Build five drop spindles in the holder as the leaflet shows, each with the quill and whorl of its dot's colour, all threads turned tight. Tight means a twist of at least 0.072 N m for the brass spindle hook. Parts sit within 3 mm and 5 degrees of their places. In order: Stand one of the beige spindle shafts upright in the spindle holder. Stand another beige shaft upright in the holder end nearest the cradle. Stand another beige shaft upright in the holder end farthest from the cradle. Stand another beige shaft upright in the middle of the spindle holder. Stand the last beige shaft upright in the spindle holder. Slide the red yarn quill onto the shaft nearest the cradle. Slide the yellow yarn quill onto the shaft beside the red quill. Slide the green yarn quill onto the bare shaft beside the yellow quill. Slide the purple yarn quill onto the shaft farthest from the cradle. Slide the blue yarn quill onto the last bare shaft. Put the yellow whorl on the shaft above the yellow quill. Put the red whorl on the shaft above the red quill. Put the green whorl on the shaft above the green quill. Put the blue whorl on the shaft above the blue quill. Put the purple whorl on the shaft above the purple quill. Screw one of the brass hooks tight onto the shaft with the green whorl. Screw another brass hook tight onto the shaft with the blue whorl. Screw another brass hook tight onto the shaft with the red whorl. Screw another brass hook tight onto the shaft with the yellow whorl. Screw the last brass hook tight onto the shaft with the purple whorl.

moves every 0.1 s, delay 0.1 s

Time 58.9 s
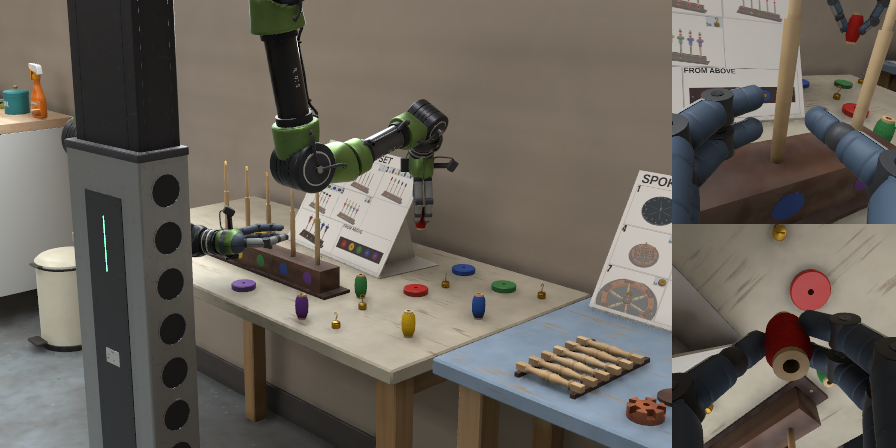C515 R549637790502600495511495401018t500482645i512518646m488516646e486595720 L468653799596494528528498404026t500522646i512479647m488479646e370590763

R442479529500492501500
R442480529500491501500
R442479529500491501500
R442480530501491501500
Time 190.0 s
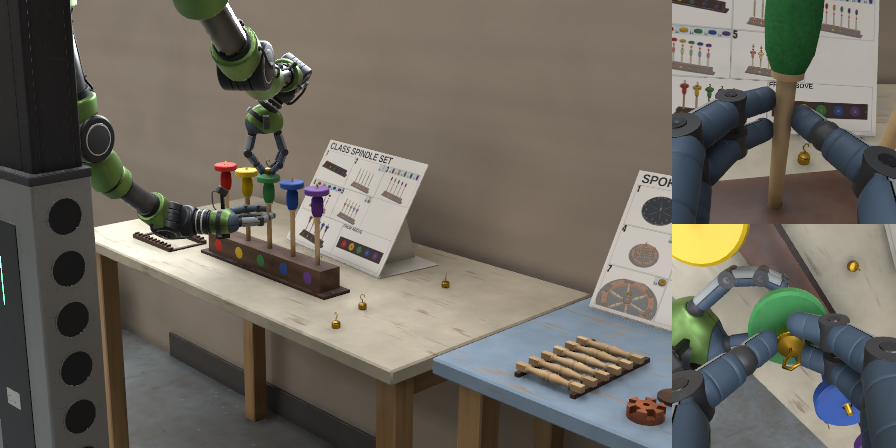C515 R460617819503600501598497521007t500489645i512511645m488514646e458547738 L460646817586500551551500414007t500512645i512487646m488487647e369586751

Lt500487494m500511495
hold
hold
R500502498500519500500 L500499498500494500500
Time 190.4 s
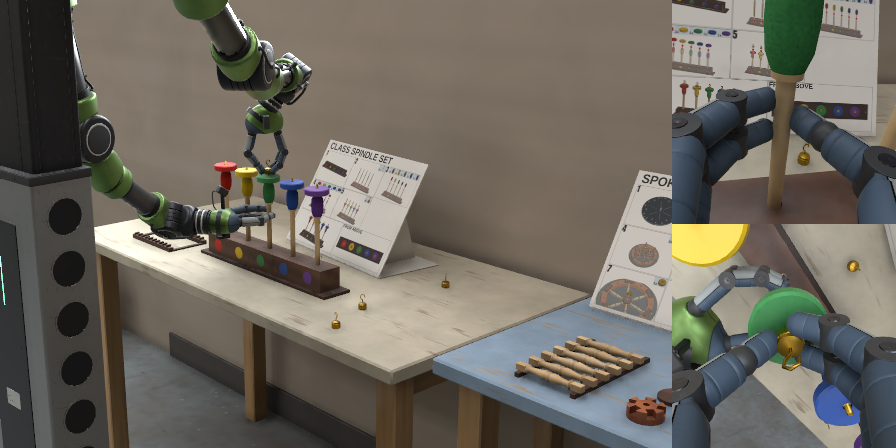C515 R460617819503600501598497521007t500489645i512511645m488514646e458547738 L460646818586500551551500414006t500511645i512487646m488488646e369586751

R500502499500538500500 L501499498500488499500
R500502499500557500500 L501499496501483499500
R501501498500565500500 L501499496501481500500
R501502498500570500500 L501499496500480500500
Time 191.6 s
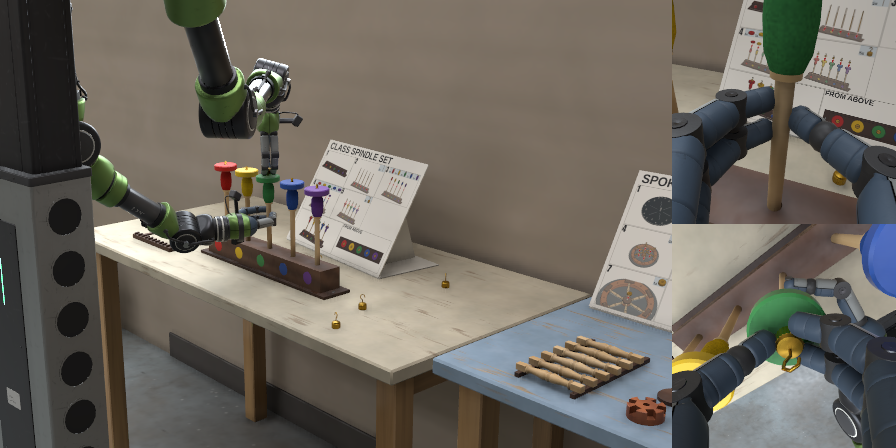C515 R461617820501600497524497403010t500486645i512512645m488515646e450568719 L460646817555500583583500445006t500511644i512487646m488487646e365587741

R499497497500434501500 L498499501500518500500
R498496498501429501500m500499500 L498499501500519500500
R499496498501428501500 L498500502500520500500
R498496498501430501500m500498500 L498500502500519500500
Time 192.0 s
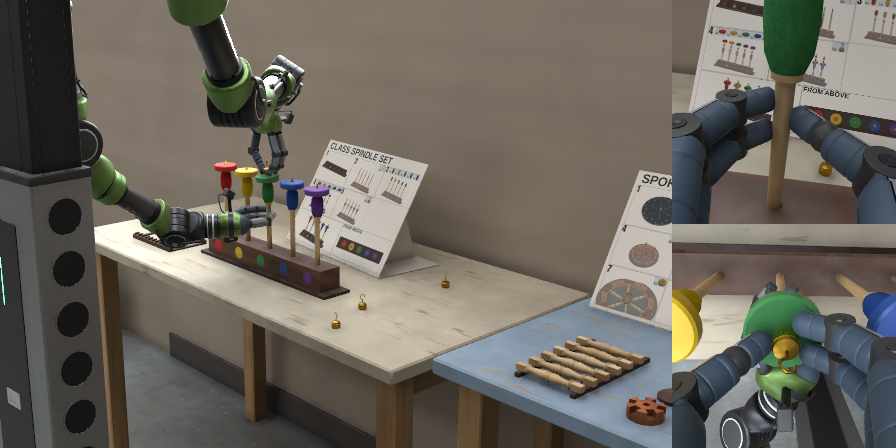C515 R461617819503600498582496443015t500484645i512514645m488517646e455562725 L460646817571499571571500429006t500511644i512487646m488488646e365587743

R499496497500437501500t500499500i500499501m500498500 L498499501500518500500
R499496497500454501500i500498502m500497501 L498499500500513501500
Rt500502499i500501500m500499500
R500498498500507500500t500508497i500497498m500496498 L500499498500498500500
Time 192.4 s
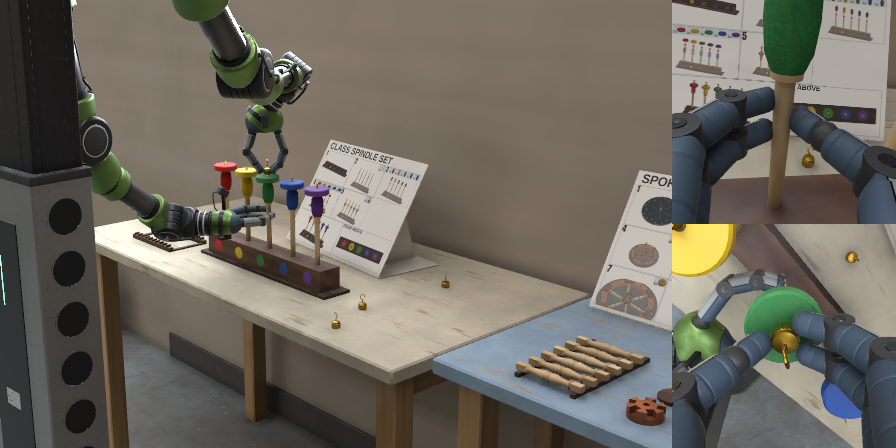C515 R460616819503600501599497515014t500483645i512514646m488515646e457550736 L460646818584500554554500416006t500511644i512487646m488488646e368586750

R500499499500535500500t500514495i500492496m500492496 L501499497500490500500
R501500499500556500500t500513495i500491497m500492497 L502499496500484500500
R501499499500567500500t500511496i500491497 L501499496501481500500t500489496
R500499499500571500500i500490497 L501499496501480500500
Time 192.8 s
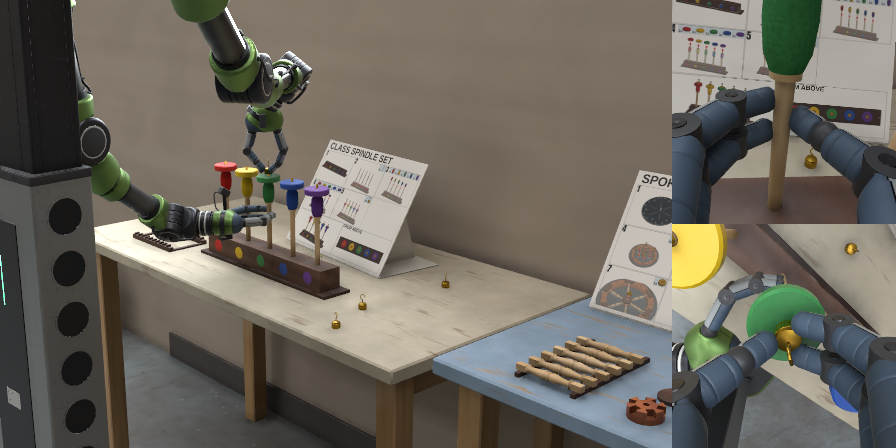C515 R461616819503600500599497488007t500488644i512513645m488511644e457555732 L460646818580500560560500420006t500511644i512487646m488488646e367587747

R500499500501572500500 L500499497500480500500
R500500500501569500500 L501499497500481500500
R501500501501563500500t500507497i500493497m500496498 L501499497500483500500
R501500500501546500500t500503499i500498499m500499499 L500500497500487500500
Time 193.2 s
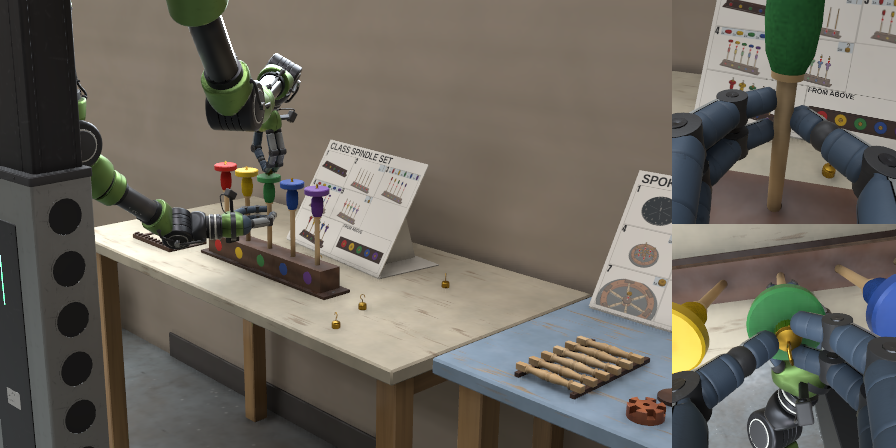C515 R461616819502600497557496418007t500488644i512513646m488510645e453566722 L460646817564500577577500436006t500512645i512488646m488488646e365587742

Rt500499500i500501500m500501500 L500500498
R499500498501493500500t500498500i500502500m500502500 L499499499500502500500
R499500498500465500500 L498499500500509500500
R498500498500444500500 L497499500500515500500
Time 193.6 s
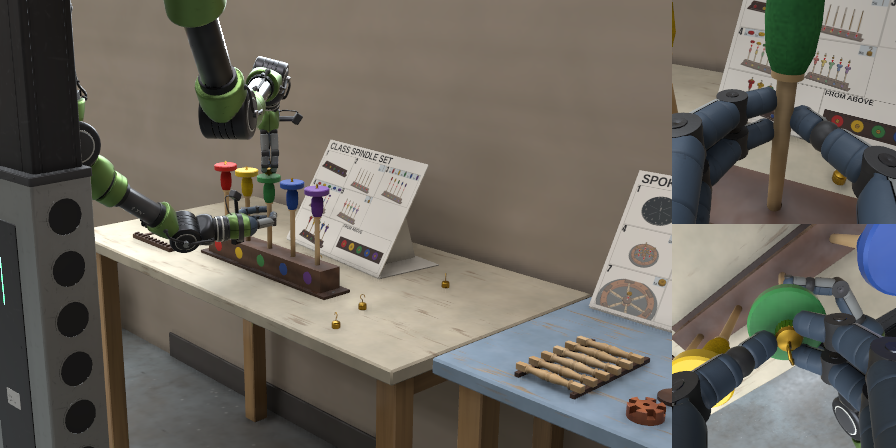C515 R461616819501600497524497403010t500487644i512515646m488512645e450569719 L461646817555500583583500445006t500512645i512488646m488488646e365587741

R498499498500433500500 L498499501500518500500t500487495i500509497m500511496
R498499498500428501500 L498499501500520500500
R498498498500427501500 L498500501500520500500
R498498497500430501500 L498500501500519500500
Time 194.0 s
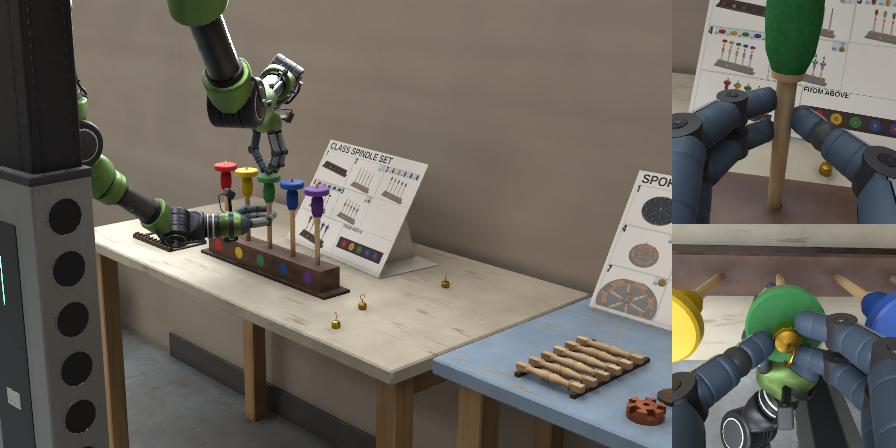C515 R461616819504600498582496442012t500485644i512515646m488513645e455563725 L460646817571500571571500429006t500512645i512488646m488488646e365587743

R498497497500436502500t500496502i500498501m500504502 L498500501500517500500
R499497497500454502500t500500501i500499500m500502501 L498499500500512500500
R499497497t500505498i500495498m500497499
R499499498500508500500t500513495i500491496m500491497 L500499498500498500500
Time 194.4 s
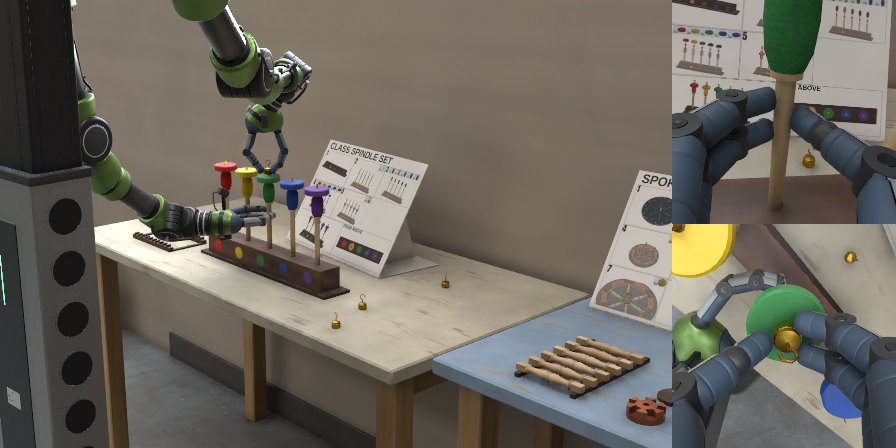C515 R461616819503600501599497515015t500483645i512515646m488515646e457549737 L460646818584499555555500416006t500511645i512488646m488488646e368586750

R500499498500535500500t500510496i500492497m500492498 L501499497500491500500
R500499499500556500500t500506498i500494498m500497499 L502499496500485500500
R501499499500566500500m500497499 L502499496501482500500
R500499500500571500500t500507498i500493498m500495499 L501499496501480500500
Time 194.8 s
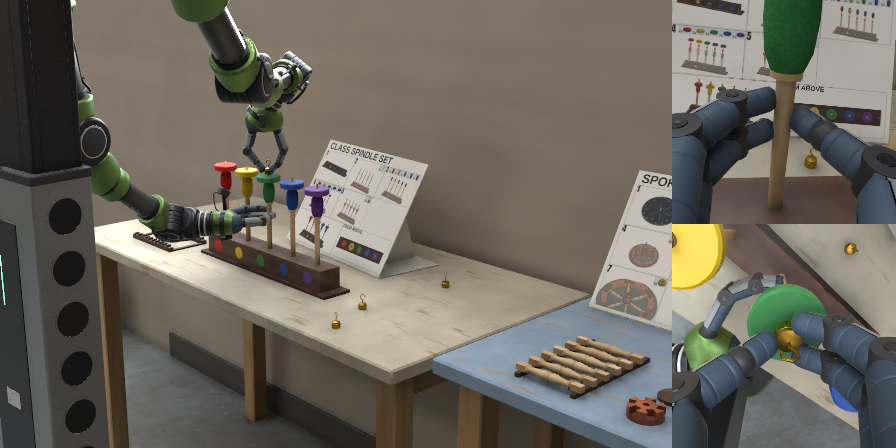C515 R461616819504600500599496488008t500488644i512513645m488512645e457555732 L460646818580500560560500420006t500511645i512488646m488488647e367587747

R500499500501572500500t500508497i500492497m500494498 L501499497500480500500
R500499500501569500500t500509496i500491497 L501499497500481500500
R501499500501563500500t500507497i500494498m500495498 L501499497500483500500
R501499500501546500500t500502499i500498499m500499499 L501500498500488500500
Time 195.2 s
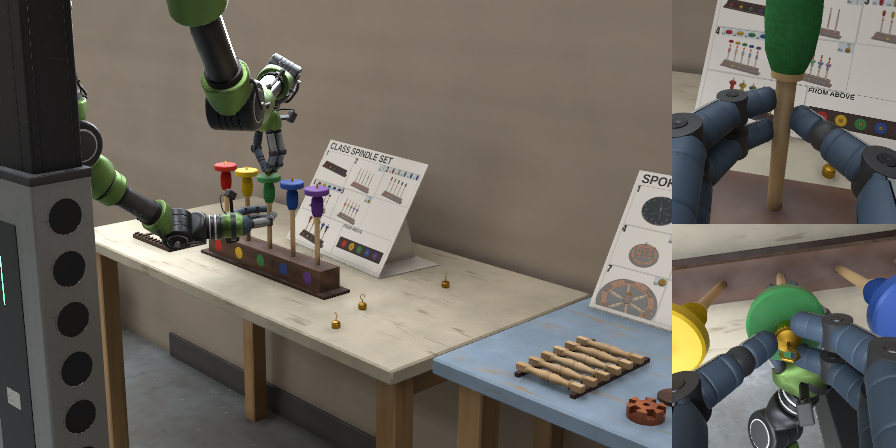C515 R461616819502600497557496418007t500488644i512513645m488511645e453566722 L460646817563499577577500437006t500511645i512488646m488488647e365587742

R500500500501527500500t500499500i500501500m500501500 L500500498500493500500
R500500499501512500500t500498500i500502500m500502500 L499500499500497500500
hold
Rt500499500i500501500m500501500
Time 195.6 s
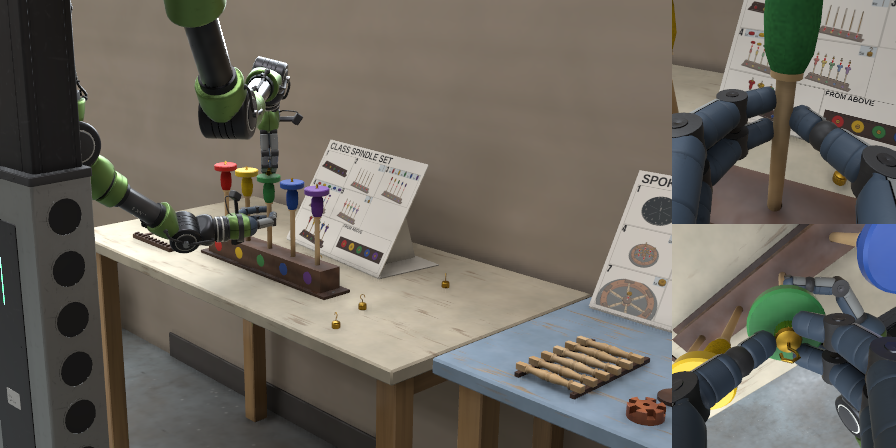C515 R461616820500600497518497402011t500486644i512514646m488513645e450569719 L460646817554499584584500446006t500511645i512488646m488488647e365587741

hold
hold
hold
R499499498500480500500 L499499499500505500500
R498499498500460500500 L499499500500510500500
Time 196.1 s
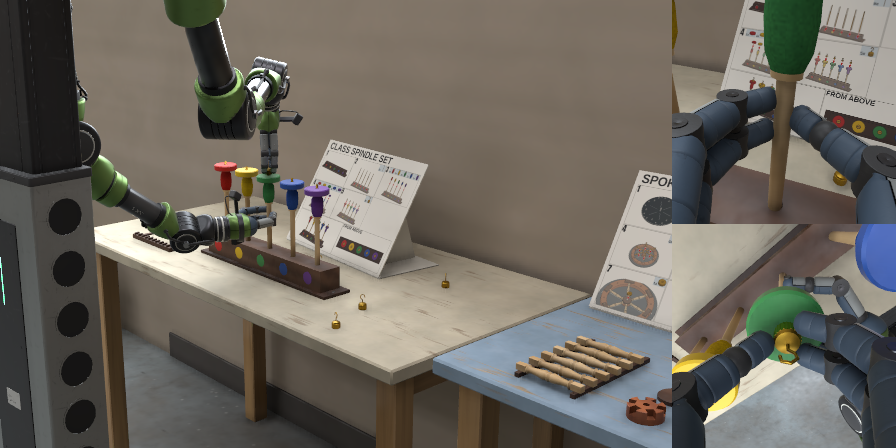C515 R461616819500600497517497401013t500485644i512515646m488514645e450569719 L460646817554499584584500446006t500511645i512488646m488488647e365587741

R498499498500441500500 L498499501500516500500
R498499498500433500500 L498499501500518500500
R499500498500428500500 L498499501500520500500
R499499498500428501500 L498499501500520500500
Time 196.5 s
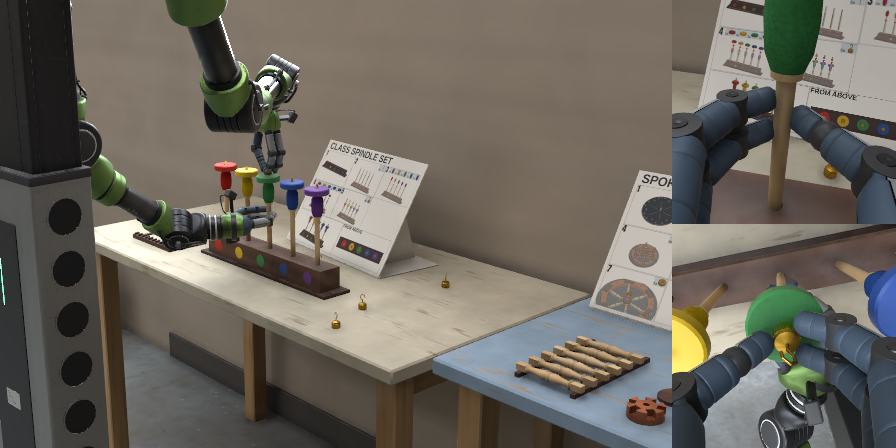C515 R461616819503600497568496427013t500485644i512515646m488514645e453565723 L460646817566499575575500434006t500511645i512488646m488488647e365587742

R499499498500431501500 L498499501500519500500
R499498497500437501500t500501501i500498501m500499501 L498499501500517500500
R499498497500454501500i500497501m500498501 L498499500500512500500
Rt500499500i500501500m500501500
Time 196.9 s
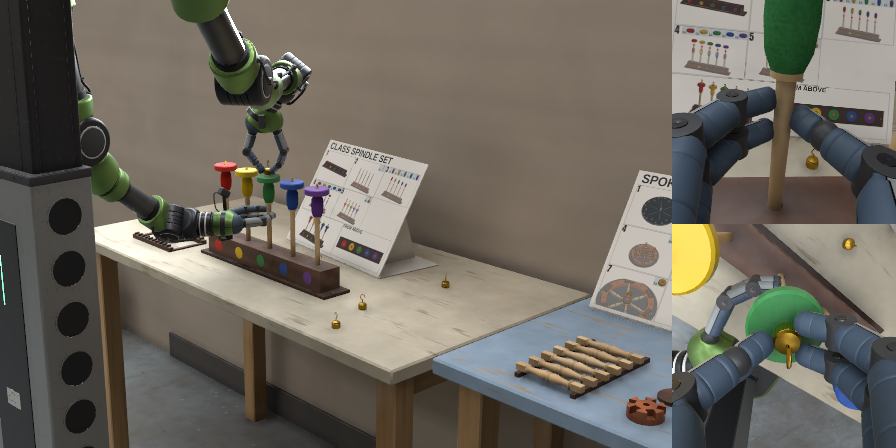C515 R461616819504600500600496501013t500485644i512515646m488514645e457552734 L460646817582499558558500418006t500511645i512488646m488488647e368587748

R499498498500508501500t500504498i500497498m500498499 L500499498500498500500
R500499499500535500500t500507497i500495497m500496498 L501499497500490500500
R500499499500556500500t500505498i500497498m500497499 L502499496500485500500
R501499499501566500500t500502500i500497500 L502499496500482500500
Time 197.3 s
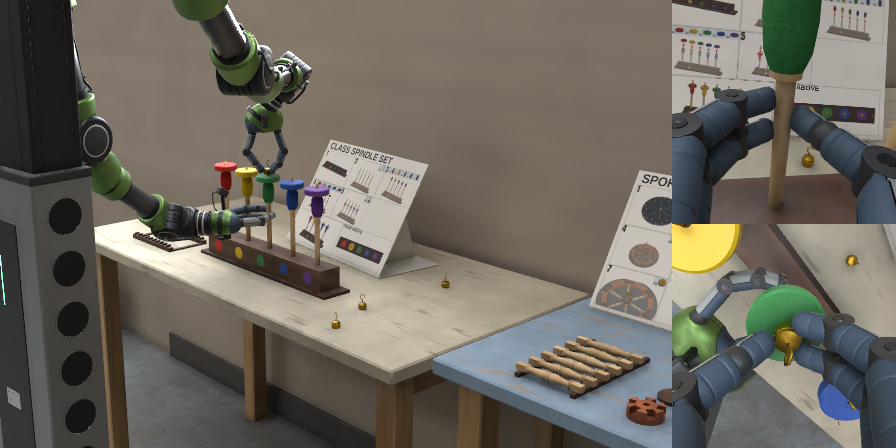C515 R460616819503600500600497506010t500486644i512513645m488513645e457551735 L460646818582499557557500418006t500511645i512488646m488488647e368587749

R500499499501571500500t500503499i500496499m500497499 L501499496500481500500
R500499500501572500500t500505499i500495499m500496499 L501499497500480500500
R500499500501570500500t500507497i500495498m500495498 L501499497500481500500
R501499500501563500500t500506498m500496499 L502499497500483500500
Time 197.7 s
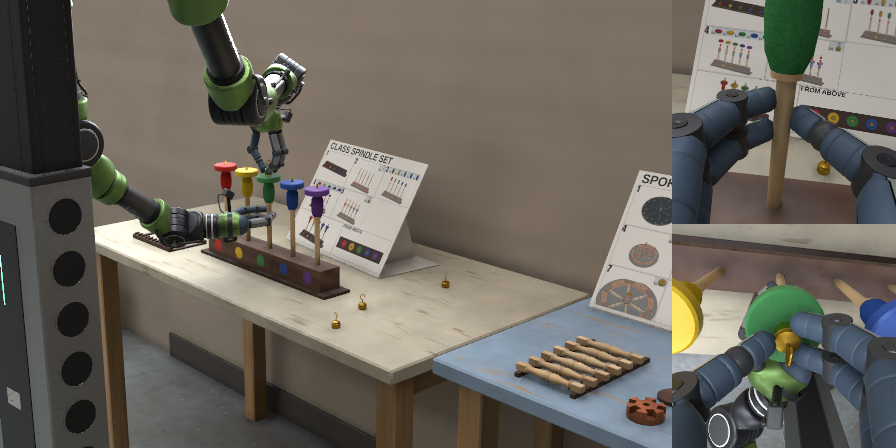C515 R461616819503600497573496432009t500486644i512513646m488512645e454564724 L460646817568499573573500432006t500511645i512488646m488488647e365587743

R501499500501546500500t500502500i500499500m500499500 L501500497500488500500
R500499500t500499500i500501500m500501500 L500500498
R499499499500493500500t500498500i500502500m500502500 L499499499500502500500
R499499498500465500500 L498499500500509500500
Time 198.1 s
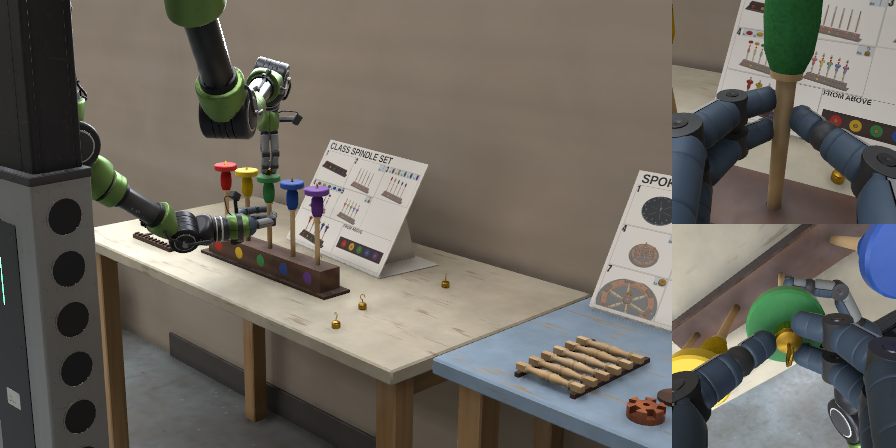C515 R461616819501600497521497402010t500486644i512513646m488513646e450569719 L460646817555499583583500445006t500511645i512488646m488488647e365587741

R498499498500444500500 L498499500500515500500
R498500498501433500500 L498499501500518500500
R498499498501429501500 L498499501500520500500
R499499497500428501500 L498500501500520500500
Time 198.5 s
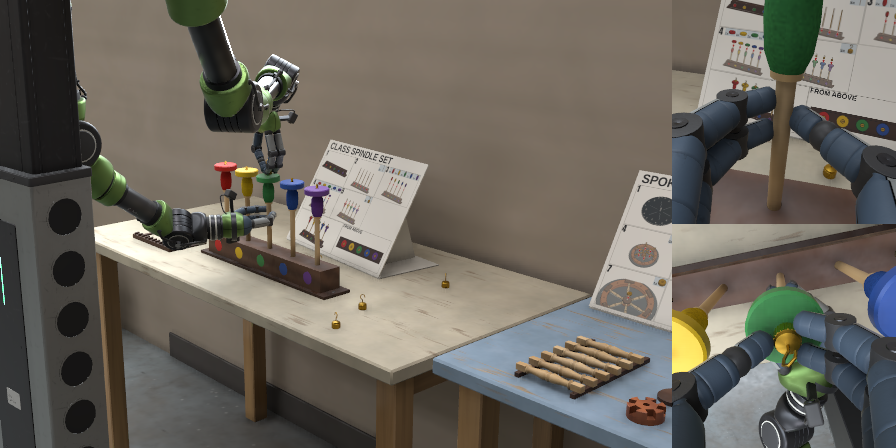C515 R461616819503600497568496427013t500485644i512515646m488515646e453565723 L460646817566499575575500434006t500511645i512488646m488488647e365587742

R499498497500430501500 L498499501500519500500
R499498497500437501500t500501501i500498501m500498501 L498500501500517501500
R499498497500454501500i500499500m500499500 L498499501500512501500
Rt500506498i500495499m500495499
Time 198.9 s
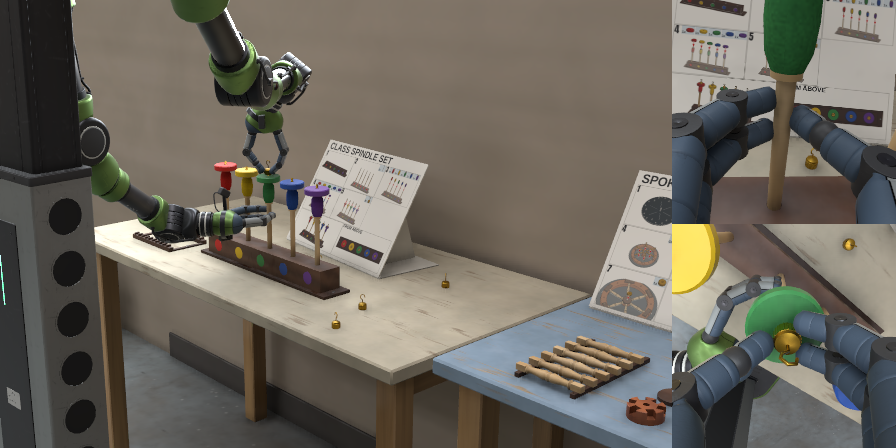C515 R461616819504600500600496501013t500485644i512515646m488514646e457553734 L460646817582499558558500418006t500511645i512488646m488488647e367587748

R499499498500507500500t500510496i500492497m500492497 L500499498500498500500
R500499499500535500500t500505498i500495498m500496499 L501499497500491500500
R501499499500556500500 L502499496500485500500
R501498500500567500500t500505498i500494498m500497499 L502499496500481500500
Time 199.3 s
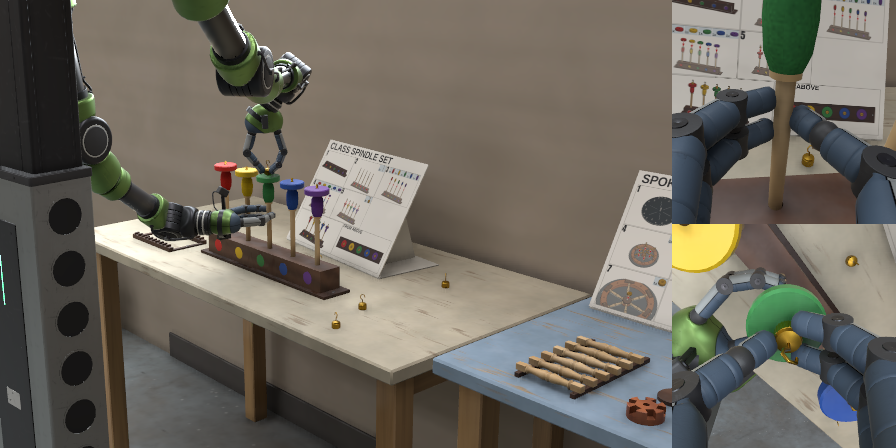C515 R460616819504600500600496507008t500487644i512513646m488511645e457551735 L460646818583500556556500417006t500511645i512488646m488488647e368587748

R500498500501571500500t500507498i500493498m500496499 L501499496500480500500
R500499500501572500500t500508497i500492497m500494498 L501499496500480500500
R500499500501569500500t500509497i500491497 L501499497500481500500
R500499500501563500500t500507497i500493498m500495498 L501500497500483500500
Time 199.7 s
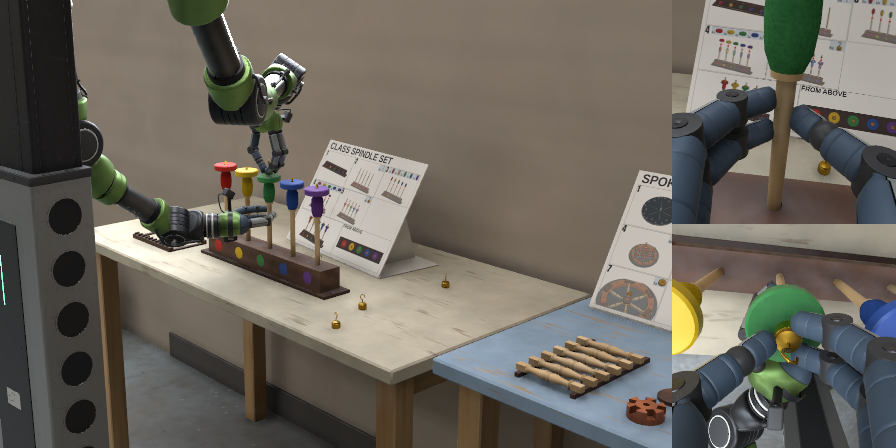C515 R461616819503600497573496432008t500487644i512513646m488511646e454564724 L460646817568500574574500432006t500511645i512488646m488488647e365587742

R500499500501546500500t500502499i500498499m500499499 L500500497500488500500
R500499500t500499500i500501500m500501500 L500500498
R500499499501493500500t500498500i500502500m500503500 L499499499501502500500
R499499498501465500500t500497500i500502500 L499499500501509500500
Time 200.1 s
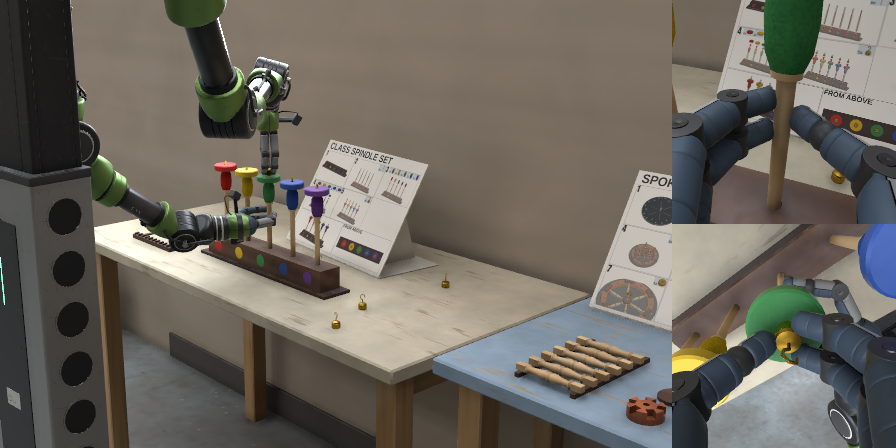C515 R461616819501600496522496402010t500486644i512514646m488512646e450568719 L460646817555500584584500445006t500511645i512488646m488488647e364588741

R499499498500444500500t500498500 L498499500500515500500
R498499498500433500500m500501500 L498499500500518500500
R498498498500429501500i500501500m500501500 L497499501500520500500
R498498497500428501500m500502500 L497500501500520500500
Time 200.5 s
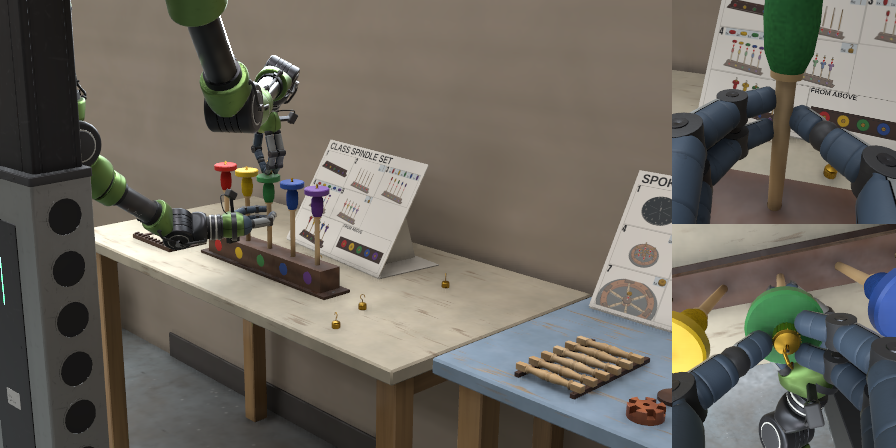C515 R461616819503600497568496427014t500484644i512515646m488514646e453565723 L460646817566499575575500434006t500511645i512488646m488488647e365587742

R499498497500431501500i500501500 L498500502500519500500
R499498497500437501500t500502501i500496500m500498501 L499499501500517500500
R499498497500454501500t500503501 L499499500500513500500
Rm500497501 L499499499
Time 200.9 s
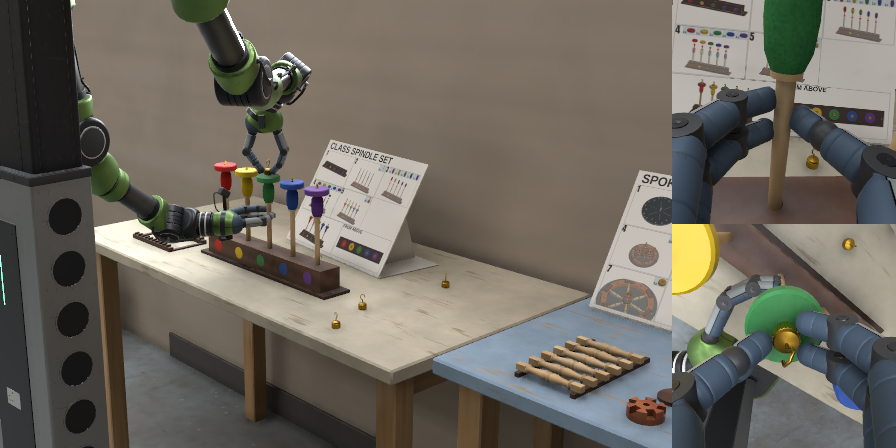C515 R461616819504600500600496501015t500484645i512516646m488515646e457553734 L460646817582499558558500418006t500511645i512488646m488488647e367587748

R499499498500507501500t500504499i500497499m500498499 L500499498500498500500
R500499499500535500500t500508496i500493497m500494497 L501499497500490500500
R501500499500556500500t500510495i500492497m500492497 L502499496500484500500
R501499499500567500500m500493497 L502499496500481500500
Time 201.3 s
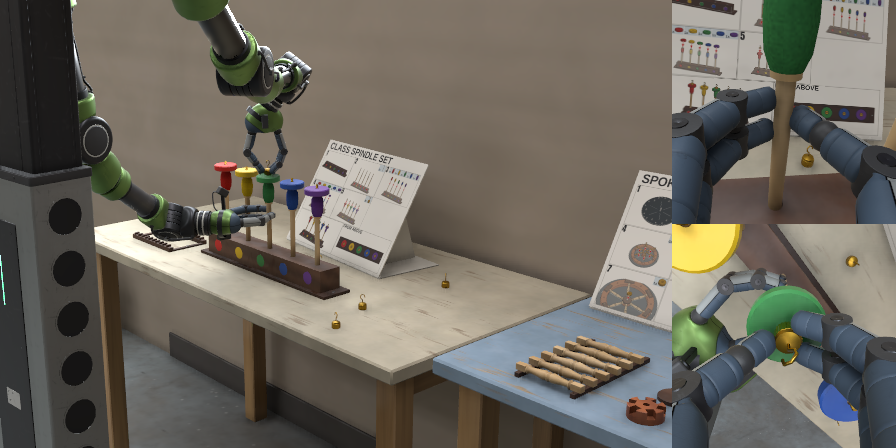C515 R460616819503600500600497507009t500487645i512513646m488513646e457551735 L460646818583499556556500417006t500511645i512488646m488488647e368587749

R500499500501571500500t500509496i500492497m500492497 L501499496500480500500
R500498500501572500500t500509496i500491497 L501499497500480500500
R500499500501569500500t500511496m500491497 L501499497500481500500
R500499500501563500500t500508497i500493498m500493498 L501500498500483500500
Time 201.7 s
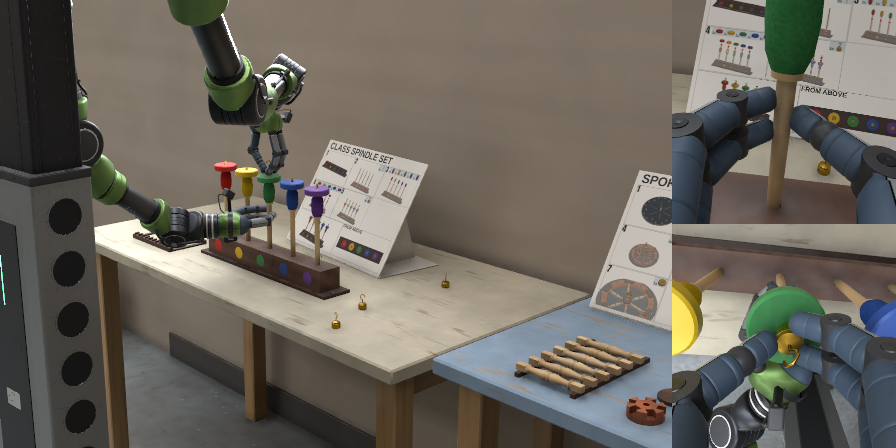C515 R461616819503600497573496432008t500488644i512512646m488513646e454564724 L460646817567499574574500433006t500511645i512488646m488488647e365587742

R500499500501546500500t500503499i500498499m500498499 L501500498500488500500
R500499500501527500500t500499500i500501500m500501500 L500500498500493500500
R500499499501512500500t500498500i500503500m500502500
Rt500498500m500502500
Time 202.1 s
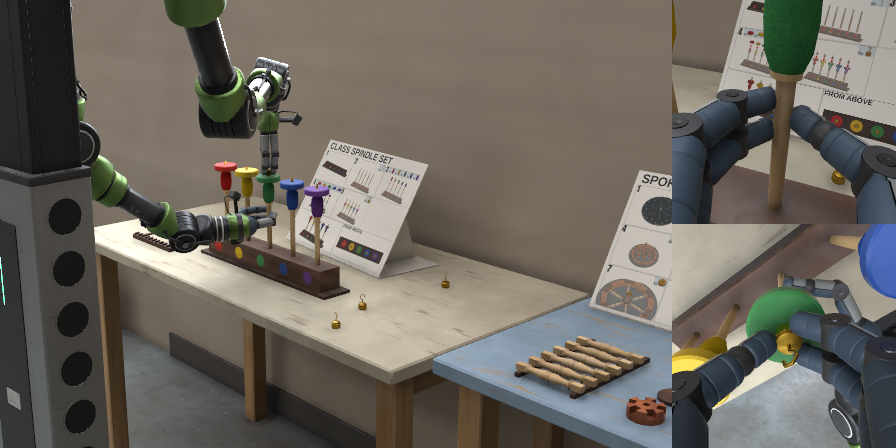C515 R461616819501600497521496402009t500487645i512513646m488513646e450568719 L460646817555499584584500445006t500511645i512488646m488488647e365587741

hold
Ri500501500
R500499499
R500499499500497500500 L500499499500501500500i500510496m500512495
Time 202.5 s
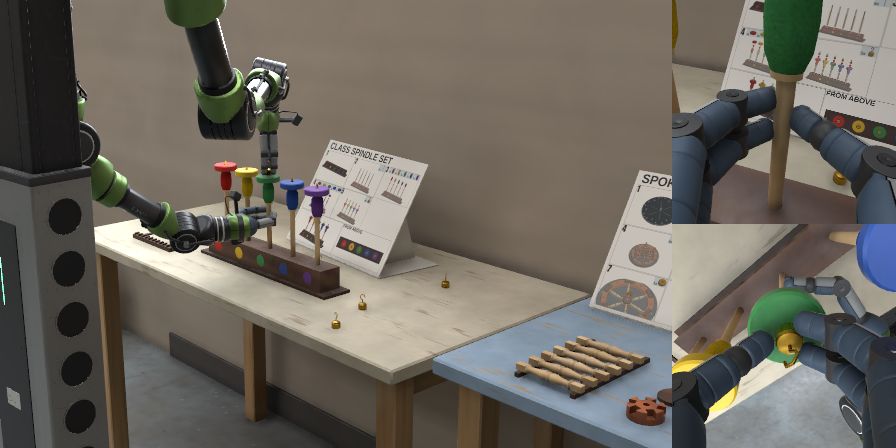C515 R461616819501600497517497402014t500485645i512515646m488516646e450569718 L460646817554499584584500446006t500511645i512488646m488488647e365587741

R499499498500481500500 L499499500500505500500
R499499498499461500500m500500499 L499499500500510500500
R499499498500443500500i500501500 L498499500500515500500
R499499498500433500500t500499500m500501500 L499499501500518500500
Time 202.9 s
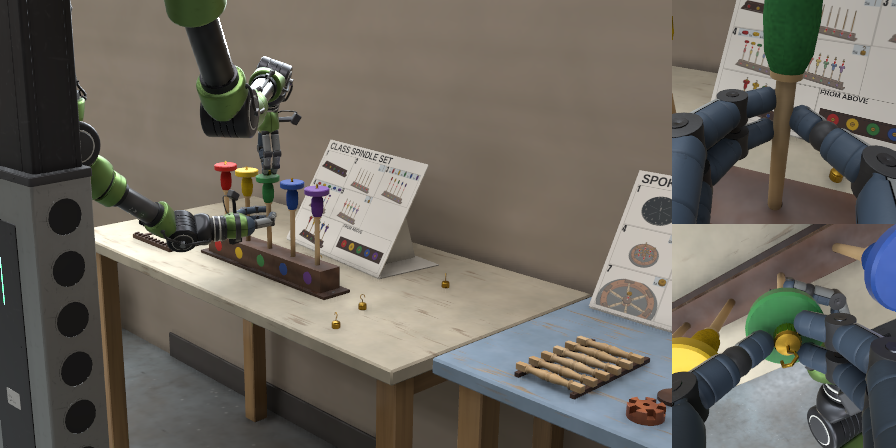C515 R461616819502600496543496410014t500485645i512515646m488516646e451568720 L460646817560499580580500440006t500511645i512488646m488488647e364588741

R498499498500429501500 L498499501500520500500
R498499497500428501500 L498500501500520500500
R499498497500431501500 L498499501500519500500
R499498497500437501500t500502501i500496500m500498501 L498499501500517500500
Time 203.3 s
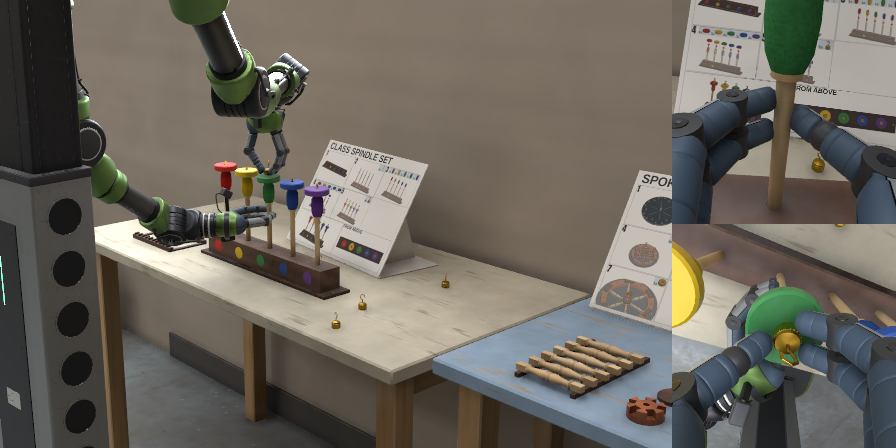C515 R461617819504600499596496473015t500484645i512516646m488516646e456559728 L460646817577499564564500423006t500511645i512488646m488488647e366587745

R499498497500454501500t500503501m500497501 L499499500500513501500
Rm500496500
R499499498500507501500t500502499i500498499m500498499 L500499498500498500500
R500499499500535500500t500506497i500495498m500496498 L501499497500490500500
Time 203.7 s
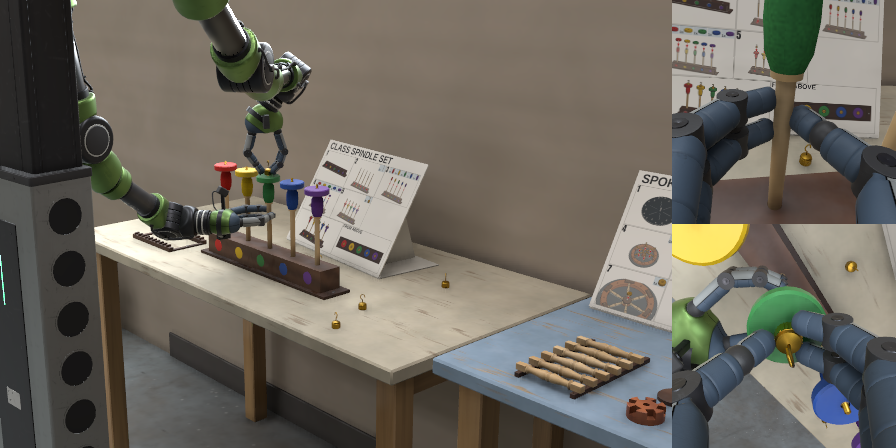C515 R460616819503600501598497522011t500486646i512514647m488514647e457548738 L460646817585500553553500415006t500511645i512488646m488488647e368586750

R501499499500556500500m500496498 L502499496500484500500
R501499499501567500500t500506497m500496498 L502499496501482500500
R501499499501571500500t500507497i500494498m500494498 L501499496501480500500
R500498500501572500500t500508496i500493497m500493497 L501499497500480500500
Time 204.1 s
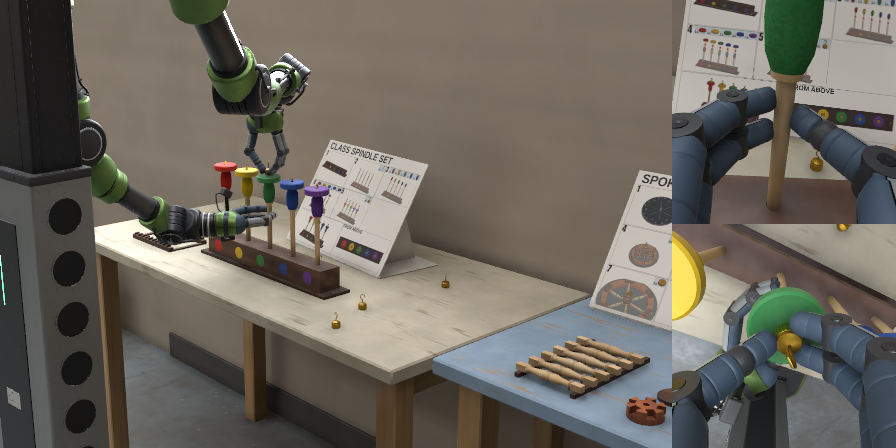C515 R461617819503600498591496459009t500487644i512513646m488513646e456558729 L460646817574499567567500426006t500511645i512488646m488488647e366587745

R500498501501569500500t500509496i500492497m500492497 L501499497500481500500
R500499501501563500500t500507497i500494498m500494498 L501500498500483500500
R500499500501546500500t500502499i500498499m500498499 L501501498500488500500
Rt500499500i500501500m500501500
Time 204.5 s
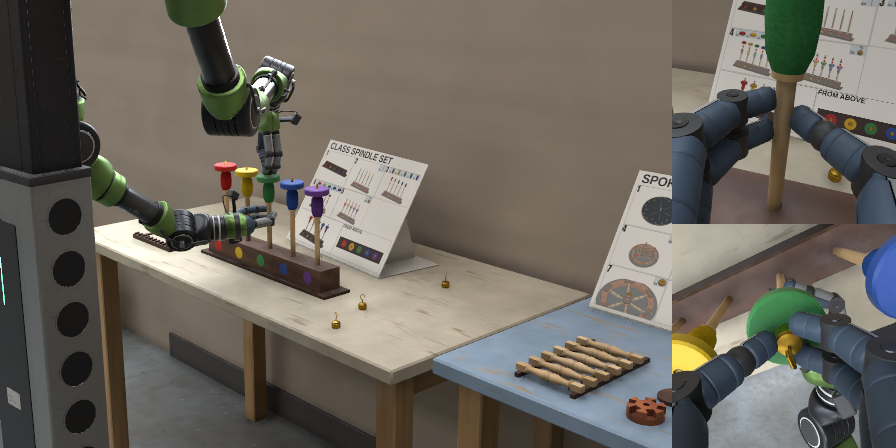C515 R461617819501600496533496406008t500488644i512512646m488513646e452567720 L460646817557499582582501443006t500511645i512488646m488488647e364588741

R499498499501493500500t500498500i500503500m500503500 L500499499500502500500
R499498498500465500500t500498500 L499499500500509500500
R499499498500444500500 L498499501500515500500
R499499498500433500500 L498499501500518500500
